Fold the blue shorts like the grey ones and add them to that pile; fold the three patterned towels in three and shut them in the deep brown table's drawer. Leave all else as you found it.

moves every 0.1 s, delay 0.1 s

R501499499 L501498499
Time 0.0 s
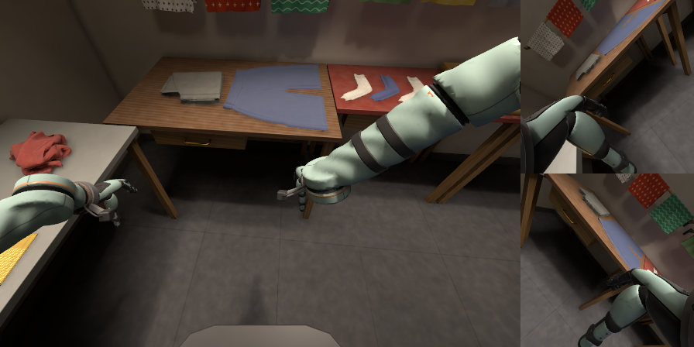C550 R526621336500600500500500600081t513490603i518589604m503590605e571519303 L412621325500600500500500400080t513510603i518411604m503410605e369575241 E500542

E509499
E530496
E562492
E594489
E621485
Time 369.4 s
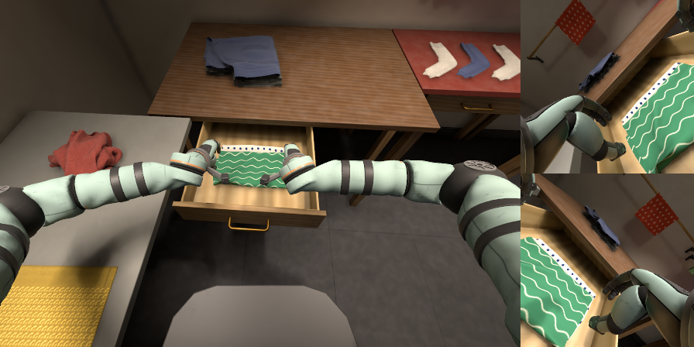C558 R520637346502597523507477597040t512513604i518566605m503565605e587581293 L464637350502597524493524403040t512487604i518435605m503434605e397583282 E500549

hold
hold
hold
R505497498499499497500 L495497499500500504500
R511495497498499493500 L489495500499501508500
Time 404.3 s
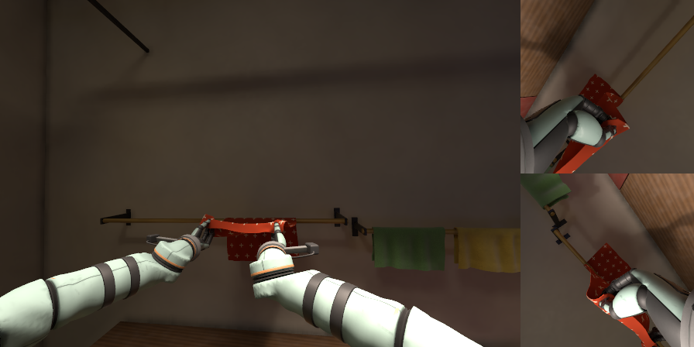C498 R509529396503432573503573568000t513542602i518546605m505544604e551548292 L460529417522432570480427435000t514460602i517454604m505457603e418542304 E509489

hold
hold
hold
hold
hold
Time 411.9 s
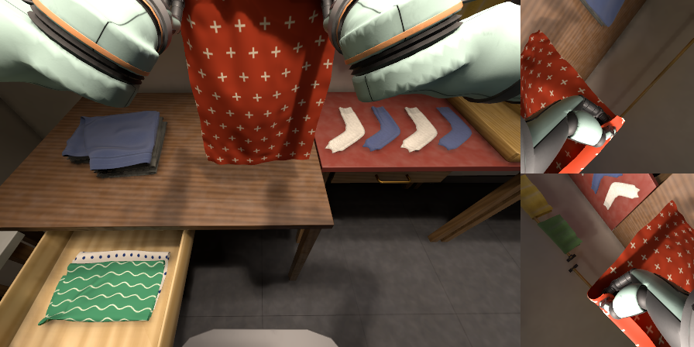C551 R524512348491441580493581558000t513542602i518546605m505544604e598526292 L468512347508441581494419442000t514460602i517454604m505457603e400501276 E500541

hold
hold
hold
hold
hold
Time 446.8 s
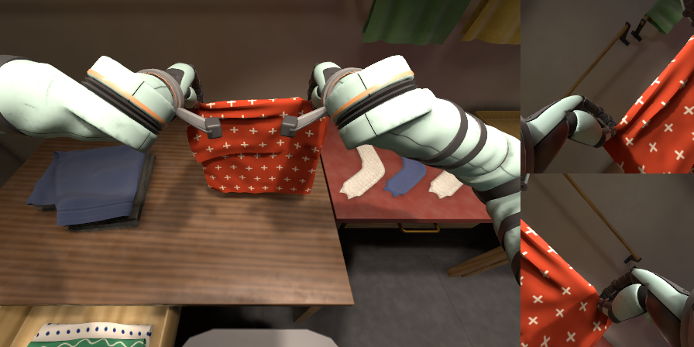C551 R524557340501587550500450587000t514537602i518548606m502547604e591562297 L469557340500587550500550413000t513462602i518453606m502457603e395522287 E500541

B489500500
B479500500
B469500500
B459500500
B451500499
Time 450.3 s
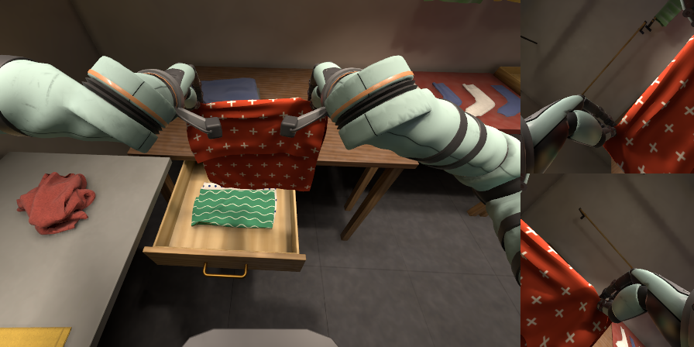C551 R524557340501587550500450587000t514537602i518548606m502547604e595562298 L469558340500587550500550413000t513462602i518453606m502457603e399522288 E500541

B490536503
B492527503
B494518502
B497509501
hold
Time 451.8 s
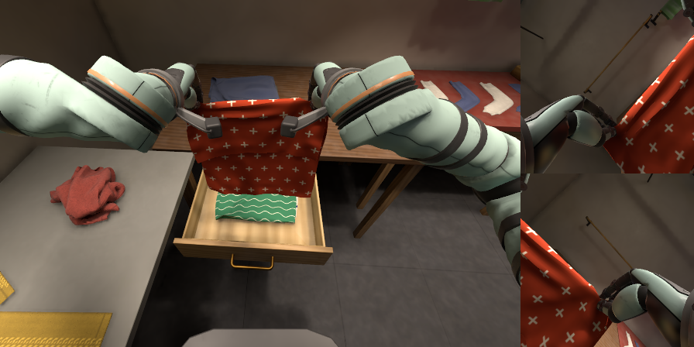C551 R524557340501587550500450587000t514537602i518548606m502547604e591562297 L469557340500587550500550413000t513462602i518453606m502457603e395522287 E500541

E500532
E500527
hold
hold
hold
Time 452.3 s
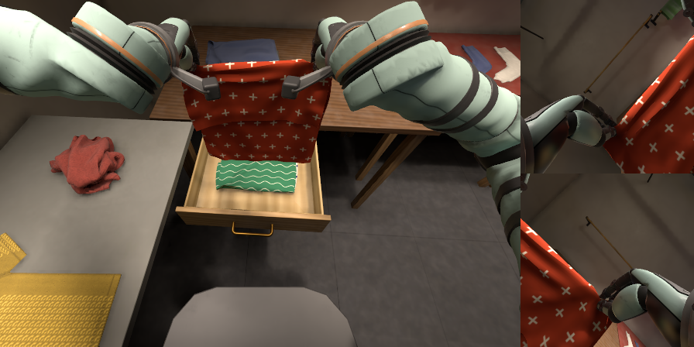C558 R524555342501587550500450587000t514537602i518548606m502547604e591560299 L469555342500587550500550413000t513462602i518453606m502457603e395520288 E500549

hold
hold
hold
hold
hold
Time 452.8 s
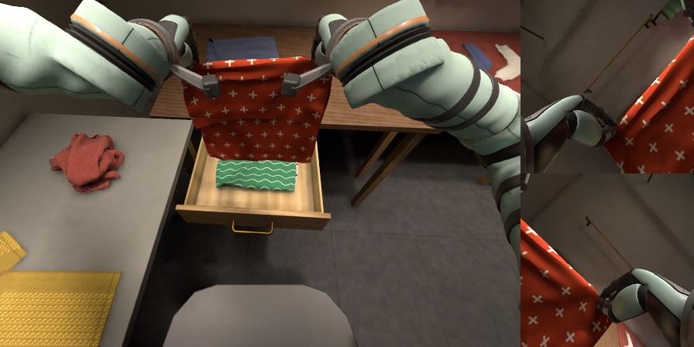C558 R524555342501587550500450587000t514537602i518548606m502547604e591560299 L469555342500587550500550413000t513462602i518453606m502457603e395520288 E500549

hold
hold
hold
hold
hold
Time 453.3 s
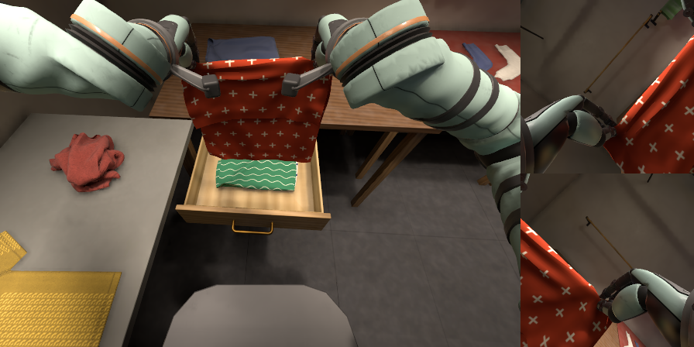C558 R524555342501587550500450587000t514537602i518548606m502547604e591560299 L469555342500587550500550413000t513462602i518453606m502457603e395520288 E500549

hold
hold
hold
hold
hold
hold
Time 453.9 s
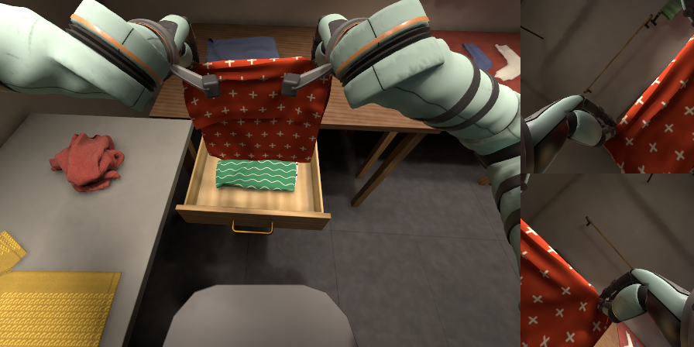C558 R524555342501587550500450587000t514537602i518548606m502547604e591560299 L469555342500587550500550413000t513462602i518453606m502457603e395520288 E500549

hold
hold
hold
hold
hold
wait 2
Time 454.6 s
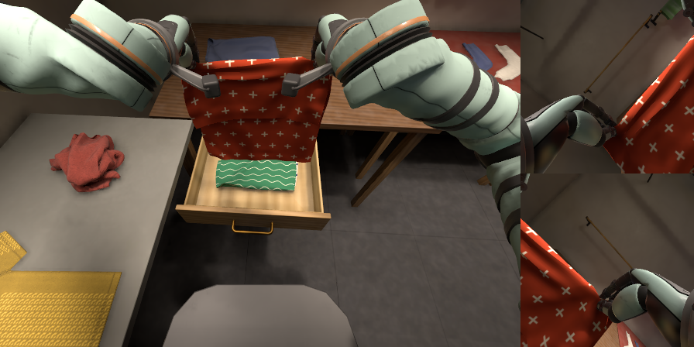C558 R524555342501587550500450587000t514537602i518548606m502547604e591560299 L469555342500587550500550413000t513462602i518453606m502457603e395520288 E500549

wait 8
R499504497 L499504499
R497510496 L498510499
R496517495499501500500 L497517498499501500500
R496523495498502500500 L496522498498502500500
R496524495 L496524499
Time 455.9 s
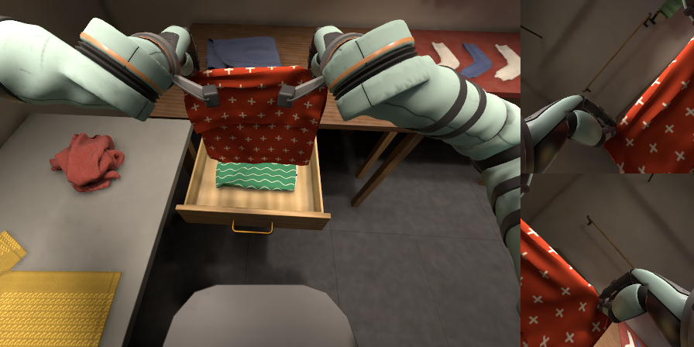C558 R523560341501587549501451587000t514537602i518548606m502547604e591563299 L468560342500587549499549413000t513461602i518453606m502457603e394523289 E500549

R496523495498501500500 L496524500499501500500
R497522496 L497523499498501500500
R497522497499501501500 L498521499498502500500
R498521497498502501500m502489495 L498520499
R498520498 L498520499499501500500e498509501
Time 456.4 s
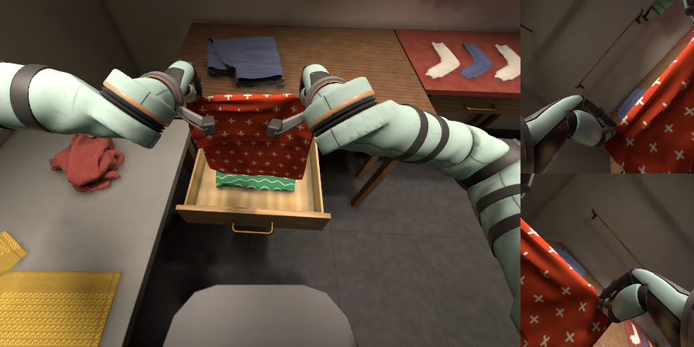C558 R521574339502588547503453588000t514537602i518548606m502547604e590571297 L466574342502589546496546411000t513461602i518453606m502457603e392531289 E500549

R499519499499501500500 L499519500499501500500
R500518499499501500500t503529483i498474487e502505497 L500518501499501500500
R500518502498501500500e502503498 L500517503498501500500
R501516506497501500500i498474486e503501498 L501516506498501500500
R501515513t504530482i498474486m503489494e504497499 L501515513498501500500
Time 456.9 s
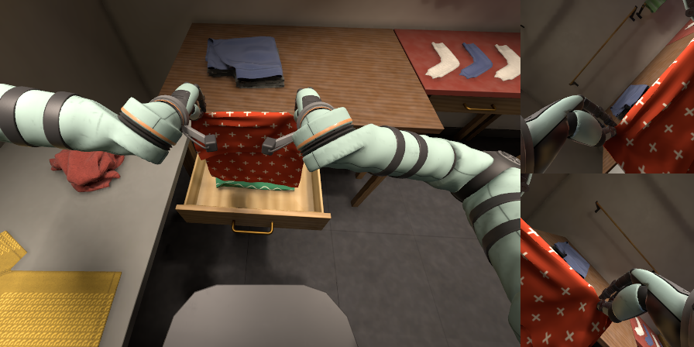C558 R520585340503590544506456590000t514536603i518548606m501546605e590576295 L466585343502590544495544410000t513461602i518453606m502457603e392537290 E500549

R502515518498500500500m503488494 L501515517498500500500
R502514518497499500500 L501515518498500500500
R501514516497499501500 L502514517497500500500
R501514515498500501500i498473485 L502514515
R502515515498500500500 L501515515498500500500
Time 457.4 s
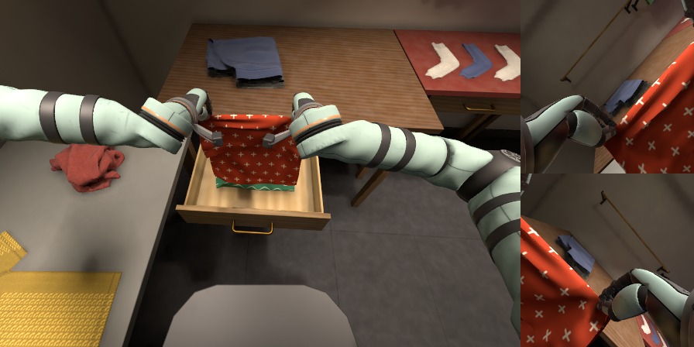C558 R521595349502592539506461592000t516537603i518548606m505545605e591575295 L466595352502592539494539408000t513461602i518453606m502457603e395542293 E500549

R502515516498500500500 L501515515498500500500
R501515516498500501500 L502515515498500500500
R501515515498500501500 L501515516498500500500e510506507
R501515515498500500500e496498503 L501515515498500500500
R502515515498500500500e496497503 L501515515498500500500
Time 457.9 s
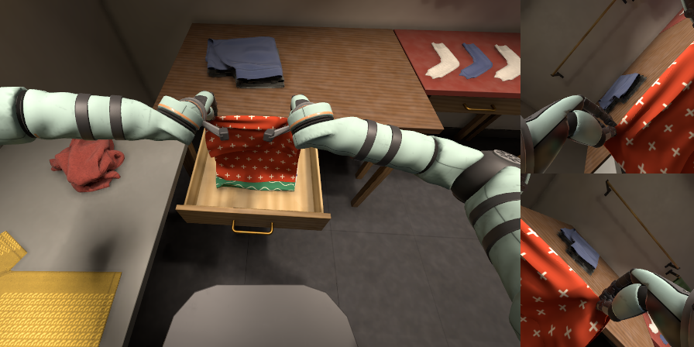C558 R521604358502594534506466594000t515537603i518548606m505545605e590575295 L467604362502594535494535406000t513461602i518453606m502457603e400546296 E500549

R502514515498500501500 L501515515498500500500
R501515515498500501500 L501515515498500500500
R501515515498500500500 L501515515498500500500
R501516514498499500500 L502516515498500500500
R502516514498500500500 L502516514498500500500
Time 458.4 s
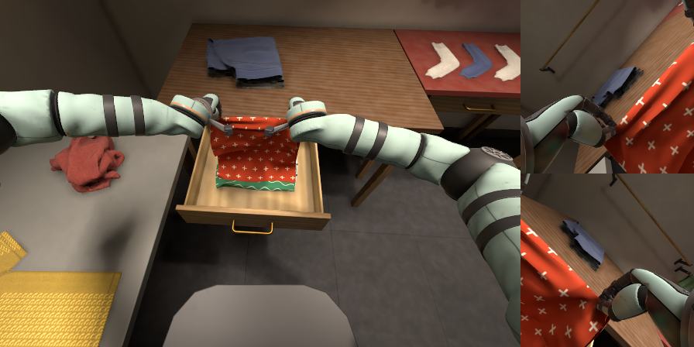C558 R522614367502595530506470595000t515536603i518548606m505545605e586576296 L467614371502595530494530405000t513461602i518453606m502457603e405551299 E500549

R502516515498500501500 L501515514498500500500
R501515515498500501500 L500515514498500500500
R501515514498500500500 L501516514498500501500
R501515514498500500500 L501516514498500501500
R501514513498500500500 L501514513498500500500
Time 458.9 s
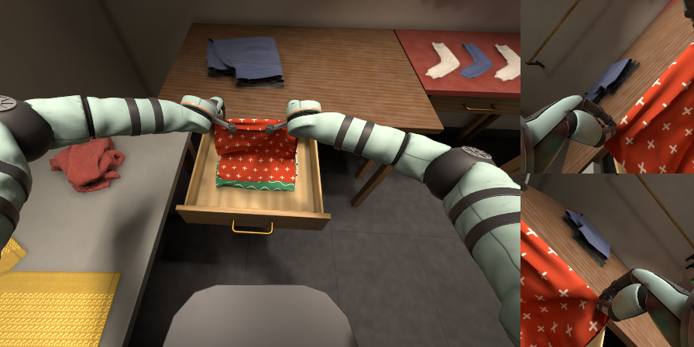C558 R522624376502597526506474596000t515536603i518548606m505545605e581577298 L468624379502597526494526404000t513461602i518453606m502457603e413557302 E500549

R502512510498500500500e488498505 L501511511e517506505
R501508507 L501508508499500500500
R501505505 L501505504
L501501501
hold
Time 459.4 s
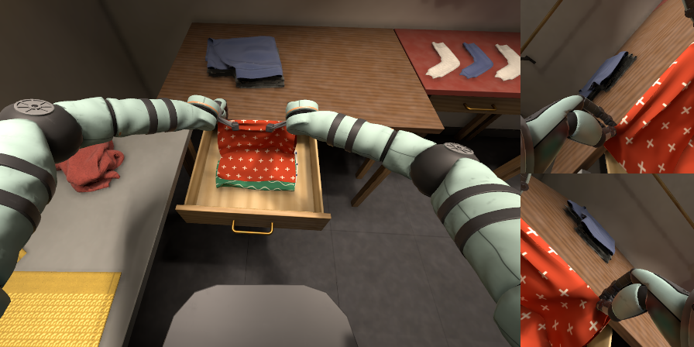C558 R523631381502597523506477597000t515536603i518548606m505545605e575577299 L469631385502597523494523403000t513461602i518453606m502457603e420559304 E500549

hold
hold
hold
hold
R500500495 L500501495
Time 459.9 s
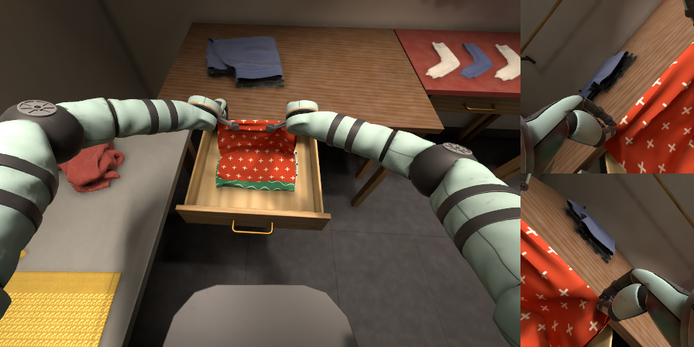C558 R523631382502597523506477597000t515536603i518548606m505545605e575577299 L469631385502597523494523403000t513461602i518453606m502457603e420560304 E500549

R500503490 L499503490
R500505485499500500500 L499505485
R500508482 L500507481499500500500
R500509481 L500509480
R500510480 L499510480
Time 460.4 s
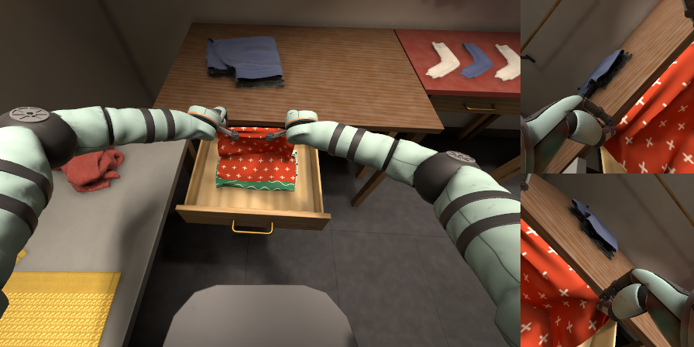C558 R523635375502598522506478597000t515536603i518548606m505545605e578580297 L468634378501597522494522403000t513461602i518453606m502457603e417562303 E500549

R499510480499500500500 L500510480
R499510481 L500510481499500500500
R500510481e504506495 L499510481e496505497
R500511481 L499511481
R499512481499500501500 L500511482499500500500
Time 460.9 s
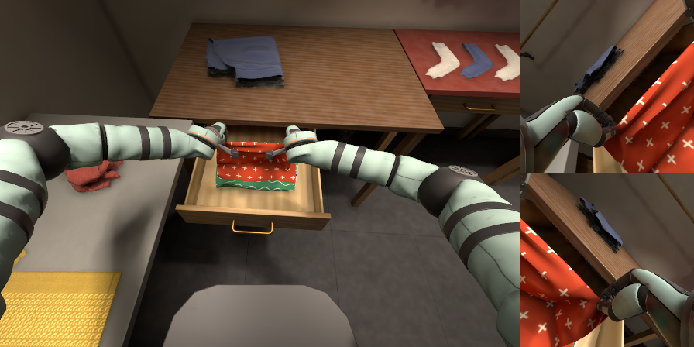C558 R522641365502598521506478597000t515536603i518548606m505545605e582585293 L468641368501598522494522403000t513461602i518453606m502457603e412566300 E500549

R499511482 L500512482
R500512483499500500500 L499512482
R500512483 L499512482
R499512483 L499512483
R499512483 L499513483499500500500
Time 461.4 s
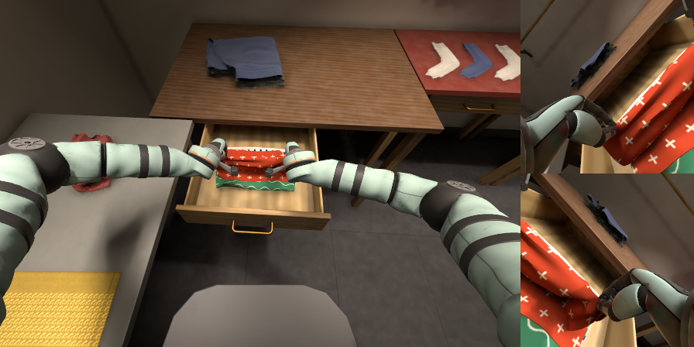C558 R522649355501598520506480598000t515536603i518548606m505545605e584590289 L468649359501598521494521402000t513461602i518453606m502457603e409571297 E500549

R499513483e500507495 L499513483e499508496
R499514483499500500500 L499513484e500508497
R499514484 L499514483
R499514484 L499514484
R499513485 L499512486
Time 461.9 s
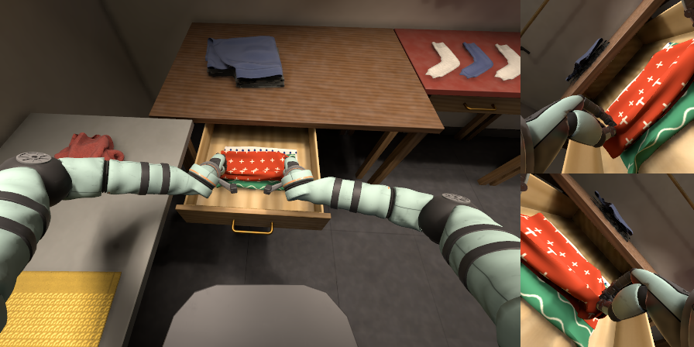C558 R521657346501598519506481598000t515536603i518548606m505545605e584595285 L467657350501598520494520402000t513461602i518453606m502457603e408576294 E500549

R499511488 L499510488499500500500
R499508491 L499508491
R500504494 L500505493
R500502496 L500502496
hold
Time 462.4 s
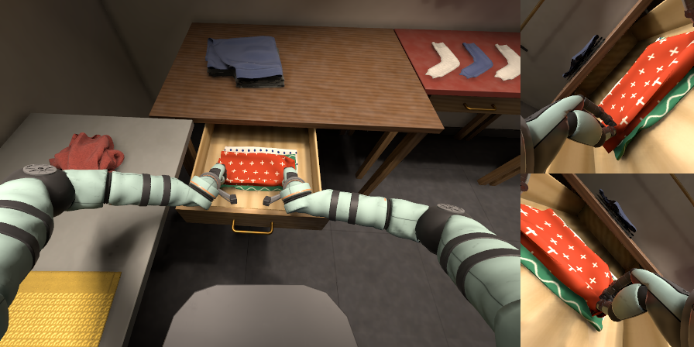C558 R521662342501598519506481598000t515536603i518548606m505545605e584599281 L467662345501598519494519402000t513461602i518453606m502457603e407581291 E500549

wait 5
R500499500
hold
hold
hold
R502502498498500500500 L500502498499500500500
R503505497497500500500i498473486 L500506497498500500500
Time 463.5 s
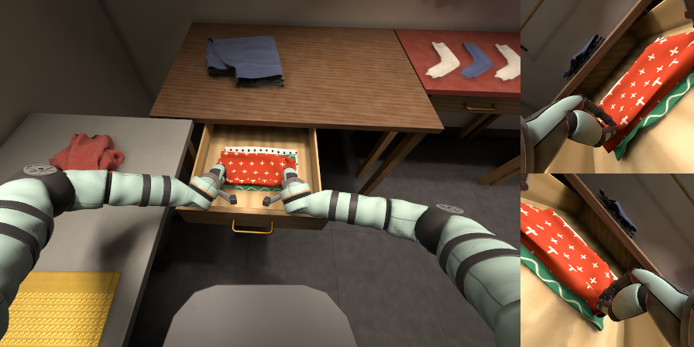C558 R521662342501598519506481598000t515536603i518548606m505545605e584599281 L467662345501598519494519402000t513461602i518453606m502457603e407581291 E500549

R503506497497500500500t501523488i499479490m499492496 L500506497497500501500t503479489i498520491m502505498
R502505498497500500500t499507497i499491496m498498498 L500504498496500501500t501495498i499508496m502500500
R501502499497500500500t497495501i500501499m498504500 Lt500508502i499499499m501494502
Rt497494501 L500500499499500500500t500509502m501495502
Rt497489501i501504499m499507500 Lt499514502i499495499m501491501
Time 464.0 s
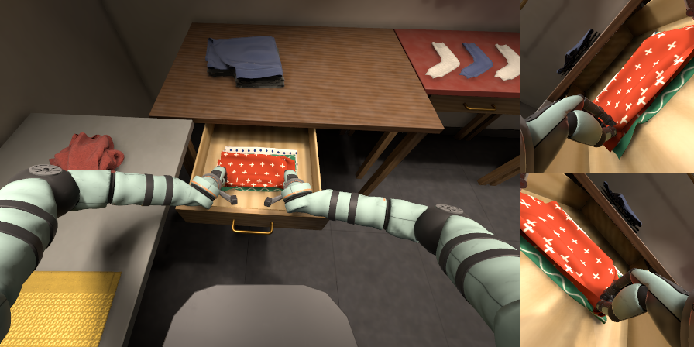C558 R522666341501599514506486599000t515535603i517548606m504546605e584599281 L467665344501599514494514401000t514462603i518452606m503455604e408582292 E500549

Rt499493501m500504500 L500498500499500500500t499509501i500497500m501496500
R500498500t500493500i500506500m500506500 Lt500508500i500494500m500494500e503496504
R500498499499500500500t500497500i500503500m500503500 L500498499t500502500i500497500m500498500
R500498496498500501500t500496500i500504500m500504500e500496503 L500498495499500500500t500503500i500495500m500496500
R500497492498500501500i500503500 L499497492498500500500m500497500
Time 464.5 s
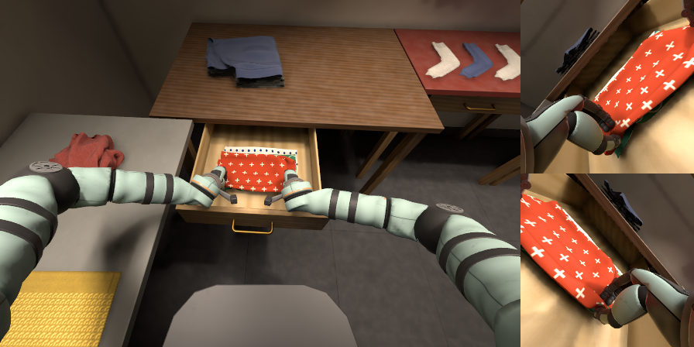C558 R522665341501599512506488599016t512525604i518553605m503554605e584599281 L467665344501599513494513401016t513476604i517447605m503447605e409581292 E500549

R499496489498500500500m500502500 L499496490498500500500t500503500m500497500
R499495489498500500500t500498500i500502500m500502500 L500495489498500500500i500498500m500497500
R500490493499500500500 L500490493
R500485497t500498500i500502500m500502500 L500484497t500502500i500498500m500498500
R500481499501500500500 L500481499501500500500
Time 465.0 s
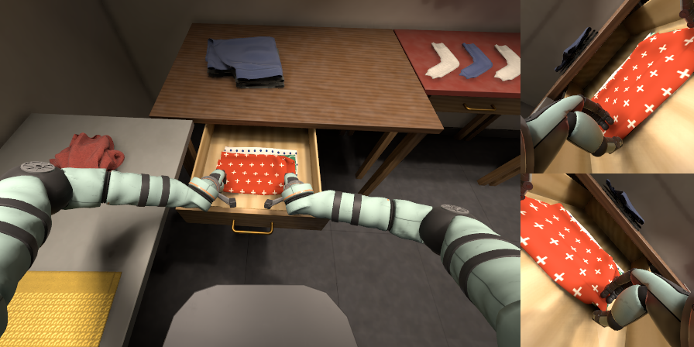C558 R522663337500600509506491599022t512522604i518557605m503557605e586598281 L466663340501600510494510401023t512478604i518443605m504443605e406579292 E500549

R500479499t500498500 L500479499m500499500
R500479499501500500500e504493504 L500480498501500500500e496487504
R500480499502500500500i500501500m500501500e504493505 L500481499t500501500i500499500m500499500
R500482499 L500482499501500500500
R500483499502500500500t501499500i500501500 L500482500502500500500t500501500m500499500
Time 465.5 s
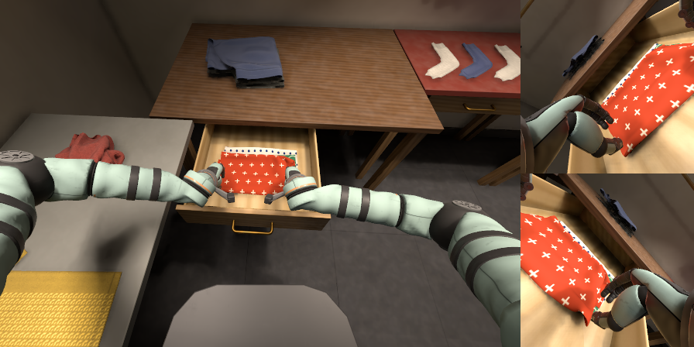C558 R522653336500599511506489599026t512520604i518558605m503559605e589595282 L466653340501599511494511401025t512480604i518442605m503441605e403573293 E500549

R500482499m500501500 L500482500502500500500
R500481499502500499500i500501500 L500482499502500500500t500501500i500499500m500499500
R500482500502500499500t500499500 L500482499502500500500
R500483500502500500500m500501500 L501482499502500500500t500501500m500499500
R500484500502500500500 L500483500502500500500
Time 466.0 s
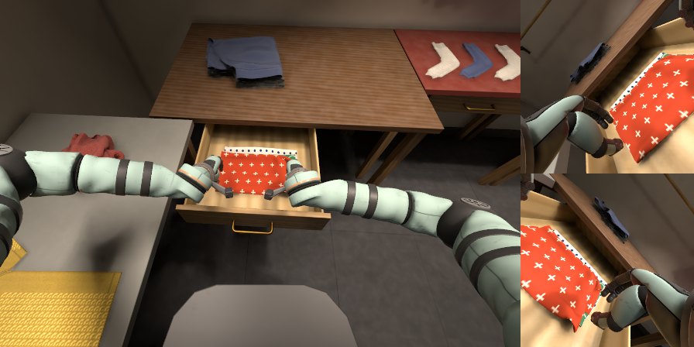C558 R522644336501599515506485599028t513519604i518560605m503560605e590594282 L466644340501599515494515401028t512481604i518440605m503440605e400569293 E500549

R501486499e501495504 L500486500502500500500
R500489499501500500500e501495504 L500489499
R500492500 L500492499
hold
R500498499
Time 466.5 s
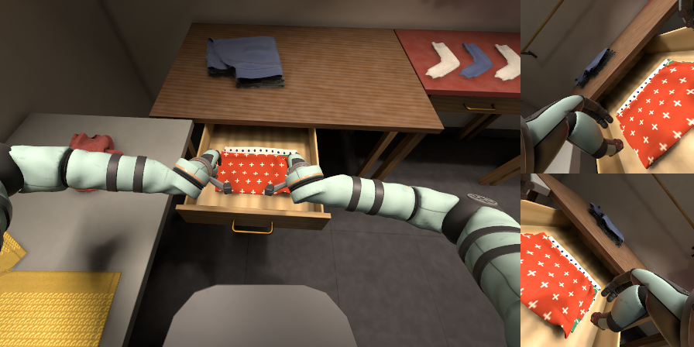C558 R522637337501599517506483598029t513519604i518560605m503561605e591592283 L466637340501598517494517402029t512481604i518440605m503439605e399566292 E500549

hold
hold
R499502498 L500502499
R499506497499500500500 L499506498499500500500e503500502
R498510497498500500500 L499510496497500500500
R497514496497500500500 L498514496497500500500
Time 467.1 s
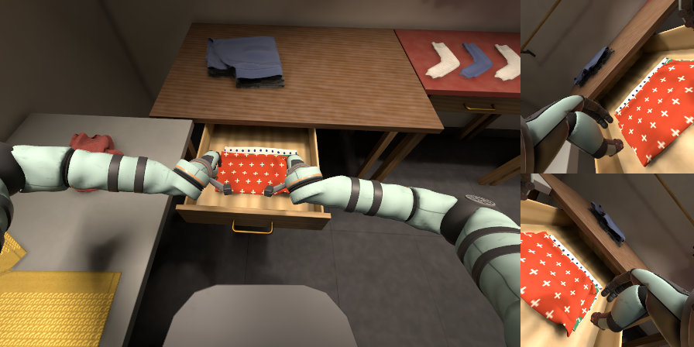C558 R521640336501599516506484599029t513519604i518560605m503561605e591593283 L466640340501599516494516401029t512481604i518440605m503439605e399566293 E500549

R497516496496500500500 L498516496497500500500
R498516496496500501500 L499516496496500501500
R498516497497500501500 L499516497496500501500
R498516497497500500500e495501501 L499516497497500500500
R499516497497500500500 L499516497497500500500
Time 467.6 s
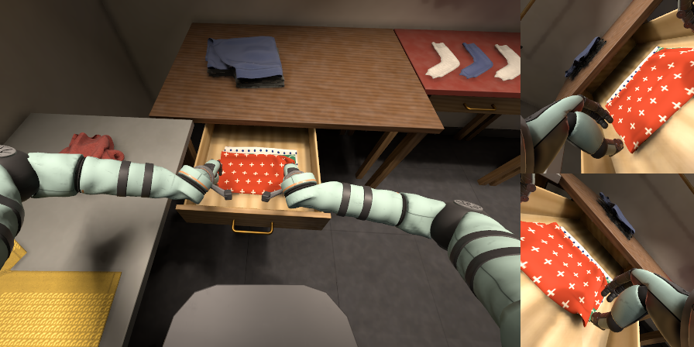C558 R520649334500600509506491599029t513519604i518560605m503561605e588596282 L465649338500600509494509401029t512481604i518440605m503439605e401570292 E500549

R500516498497500500500 L499516498497500500500
R500516499497500500500 L500516499498500500500e507507502
R500516499498500501500 L500516499498500500500
R500516499499500501500 L500516498
R500516499499500500500 L500516498499500500500
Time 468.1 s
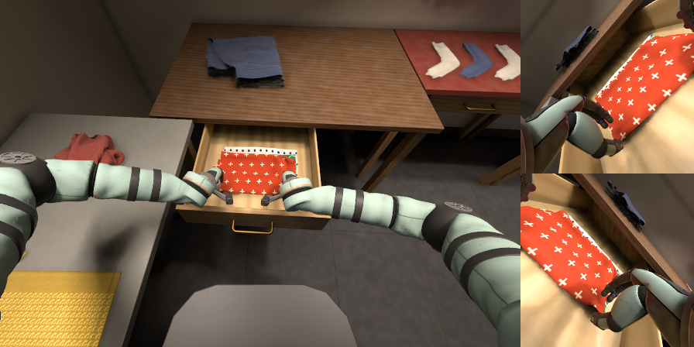C558 R519659334500600504506496600029t513519604i518560605m503561605e586597282 L465659337500600504494504400029t512481604i518440605m503439605e404575292 E500549

R500515498499500500500 L500514499
R500512499499500500500 L500512499499500500500
R501508499e496499502 L501509499
R500505499 L501505500
R500502500 L500502500
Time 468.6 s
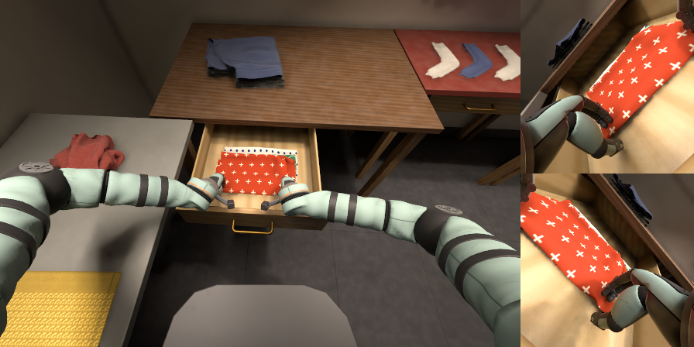C558 R519667334500600502506498600029t513519604i518560605m503561605e583599281 L465667337500600502494502400029t512481604i518440605m503439605e406580292 E500549

R500500499
L500498499
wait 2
R500500499m500500501 L500500499
R500501499502500500500 L500501499502500500500
R500501499m501500501 L500501499
